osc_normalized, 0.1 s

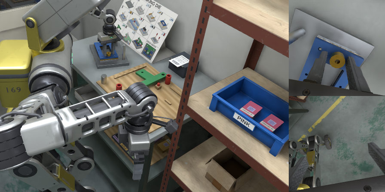R 275 -375 316, 0 0 -100, 0 -100 0, 110. L 284 523 69, 0 0 -100, -93 -37 0, 35. Base. Camera 153 -895 985, 19 74 -65, 98 -16 10

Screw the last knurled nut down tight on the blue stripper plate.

[0.000, 0.000, 0.000, 0.000, 0.000, 0.000, -1.00, 0.002, 0.000, 0.002, 0.002, -0.002, 0.313, 0.36, 0.000, 0.000, 0.000]
